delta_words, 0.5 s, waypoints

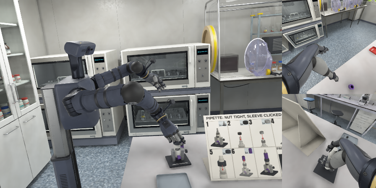R 163 525 989, 46 88 11, 23 0 -97, 36, tips 20 18 125, 24 69 125, 6 70 126, -10 40 66, -21 39 60. L 109 311 1297, 51 84 -18, -34 0 -94, 96, tips 15 12 123, 21 -106 124, 4 -106 125, -13 -107 122, -28 -104 102. Base. Camera 1554, -2 25 97, 100 8 0

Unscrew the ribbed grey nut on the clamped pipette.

R left 3 near 2 ccw 52 close 9t489509499i500500500m500500500r500500500l500500500 L left 1 near 1 tipaway 0t500500500i500500500m500500500 B500500500
